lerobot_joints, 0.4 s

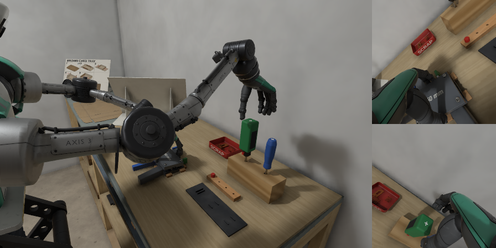R joints 84 15 -36 50 34 -82 15, 718 -198 265, 1 0 -100, 100 1 1, 74, tips 15 2 124, 21 91 125, 4 92 125, -12 92 122, -28 94 108. L joints 80 27 -87 99 45 -80 75, 514 13 55, -10 3 -99, -99 0 10, 76, tips 15 -2 125, 24 -93 126, 6 -93 125, -10 -43 55, -22 -42 51. Torso joints 281. Base. Camera 190 -630 508, 49 77 -40, 84 -53 0
{"right_j1.pos": 84.5, "right_j2.pos": 15.4, "right_j3.pos": -35.6, "right_j4.pos": 49.9, "right_j5.pos": 33.9, "right_j6.pos": -82.4, "right_j7.pos": 14.6, "right_grip.pos": 77, "right_thumb_x.pos": 15.0, "right_thumb_y.pos": 2.1, "right_thumb_z.pos": 124.4, "right_index_x.pos": 21.0, "right_index_y.pos": 91.3, "right_index_z.pos": 125.5, "right_middle_x.pos": 4.2, "right_middle_y.pos": 91.5, "right_middle_z.pos": 125.4, "right_ring_x.pos": -12.4, "right_ring_y.pos": 92.2, "right_ring_z.pos": 121.6, "right_little_x.pos": -28.0, "right_little_y.pos": 93.8, "right_little_z.pos": 107.5, "left_j1.pos": 79.6, "left_j2.pos": 26.6, "left_j3.pos": -87.4, "left_j4.pos": 98.5, "left_j5.pos": 45.3, "left_j6.pos": -79.9, "left_j7.pos": 74.5, "left_grip.pos": 79, "left_thumb_x.pos": 15.2, "left_thumb_y.pos": -1.8, "left_thumb_z.pos": 124.6, "left_index_x.pos": 23.8, "left_index_y.pos": -92.7, "left_index_z.pos": 125.6, "left_middle_x.pos": 5.9, "left_middle_y.pos": -92.7, "left_middle_z.pos": 124.9, "left_ring_x.pos": -10.4, "left_ring_y.pos": -42.6, "left_ring_z.pos": 55.5, "left_little_x.pos": -22.1, "left_little_y.pos": -41.7, "left_little_z.pos": 50.6, "t1.pos": 280.7, "forward.pos": 0.0, "left.pos": 0.0, "turn_left.pos": 0.0}

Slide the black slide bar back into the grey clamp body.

{"right_j1.pos": 84.5, "right_j2.pos": 15.3, "right_j3.pos": -35.6, "right_j4.pos": 49.8, "right_j5.pos": 33.9, "right_j6.pos": -82.4, "right_j7.pos": 14.6, "right_grip.pos": 78, "right_thumb_x.pos": 15.3, "right_thumb_y.pos": 1.7, "right_thumb_z.pos": 124.5, "right_index_x.pos": 20.9, "right_index_y.pos": 91.5, "right_index_z.pos": 125.5, "right_middle_x.pos": 4.2, "right_middle_y.pos": 91.5, "right_middle_z.pos": 125.4, "right_ring_x.pos": -12.4, "right_ring_y.pos": 92.1, "right_ring_z.pos": 121.6, "right_little_x.pos": -28.0, "right_little_y.pos": 94.1, "right_little_z.pos": 107.6, "left_j1.pos": 79.1, "left_j2.pos": 27.0, "left_j3.pos": -86.9, "left_j4.pos": 98.0, "left_j5.pos": 45.6, "left_j6.pos": -78.5, "left_j7.pos": 74.0, "left_grip.pos": 64, "left_thumb_x.pos": 16.3, "left_thumb_y.pos": -34.7, "left_thumb_z.pos": 121.7, "left_index_x.pos": 22.8, "left_index_y.pos": -75.7, "left_index_z.pos": 125.7, "left_middle_x.pos": 6.3, "left_middle_y.pos": -75.8, "left_middle_z.pos": 123.0, "left_ring_x.pos": -10.6, "left_ring_y.pos": -42.8, "left_ring_z.pos": 55.3, "left_little_x.pos": -21.7, "left_little_y.pos": -41.6, "left_little_z.pos": 50.5, "t1.pos": 280.6, "forward.pos": -0.1, "left.pos": 0.1, "turn_left.pos": 0.0}
